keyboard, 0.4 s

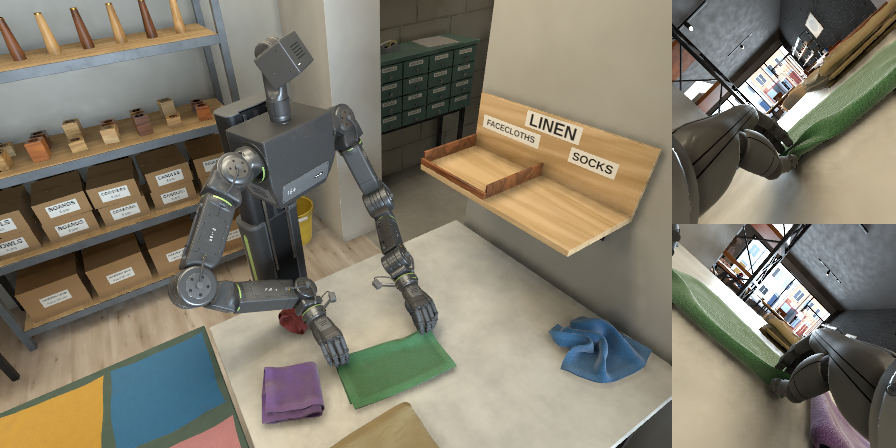R -51 881 634, 29 84 -46, 44 -54 -72, 8, tips 13 30 104, 18 51 105, 3 52 105, -11 50 102, -23 51 92. L 162 882 716, 18 84 -51, -27 54 79, 11, tips 13 -30 104, 18 -53 105, 3 -54 105, -11 -52 102, -23 -54 92. Base. Camera 907, -4 58 81, 100 8 0

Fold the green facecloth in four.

R> w1 z21 thumb 0 -4 0 index 0 4 0 middle 0 3 0 ring 0 8 0 little 0 7 0 L> a1 w1 z20 thumb 0 3 0 index 0 -2 0 middle 0 -2 0 ring 0 -3 0 little 0 -4 0
